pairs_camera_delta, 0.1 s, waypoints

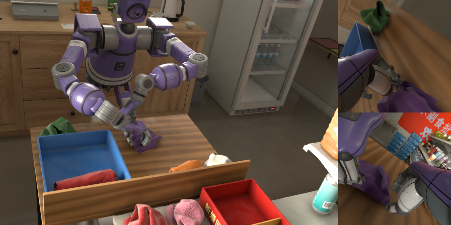R -132 122 1452, 4 81 59, 93 -25 28, 30, tips 15 24 124, 21 69 126, 4 69 126, -12 70 122. L -174 77 1541, 17 94 30, 91 -27 31, 0, tips 14 -39 124, 26 -47 125, 3 -50 127, -13 -47 121. Base. Camera 927, 16 -84 -52

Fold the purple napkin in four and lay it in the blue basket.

R: position x=-1 y=-8 z=-11 rotation rx=-0.1 ry=-0.1 rz=+0.1 grip=+1 thumb thumb_x=+0 thumb_y=-1 thumb_z=+0 index index_x=+0 index_y=+0 index_z=+0 middle middle_x=+0 middle_y=+0 middle_z=+0 ring ring_x=+0 ring_y=-1 ring_z=+0 | L: position x=+0 y=-3 z=-1 rotation rx=-0.2 ry=-0.1 rz=+0.0 thumb thumb_x=+3 thumb_y=-21 thumb_z=-9 index index_x=-6 index_y=+11 index_z=-5 middle middle_x=+2 middle_y=+9 middle_z=-5 ring ring_x=+0 ring_y=+0 ring_z=+0 | base forward=+0 left=+0 turn_left=+0.0
